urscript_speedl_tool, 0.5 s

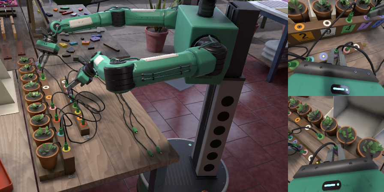R -473 696 1321, -24 72 -65, -94 0 34, 13. L -302 738 1200, -71 70 1, 1 -1 100, 13. Camera 803, 4 54 84, 100 -8 0

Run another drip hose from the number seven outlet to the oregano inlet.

speedl(in_tool([-0.016, 0.000, 0.016, 0.00, -0.04, 0.00]), a=5) # right
rq_move(255) # right
speedl(in_tool([-0.016, -0.001, 0.015, 0.00, -0.02, 0.00]), a=5) # left
rq_move(255) # left
